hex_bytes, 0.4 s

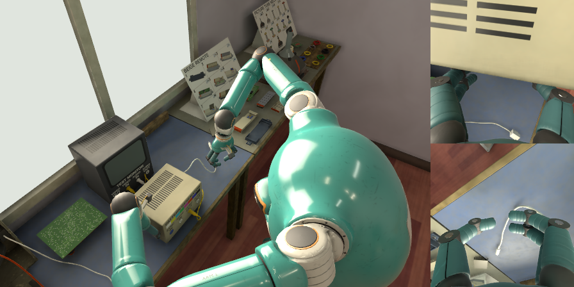R 23 923 814, -4 100 3, -88 -1 -48, 19, tips 0 -19 130, 12 17 130, -12 18 131. L -242 907 510, 0 96 26, 87 13 -47, 90, tips 0 54 145, 12 -53 146, -12 -53 147. Base. Camera 967, 0 71 71, 100 0 0

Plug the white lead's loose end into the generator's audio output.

39C78180B7BA71DAF9D81800800800800800800800800800800800800800800800487800800800800800800800800800800800800
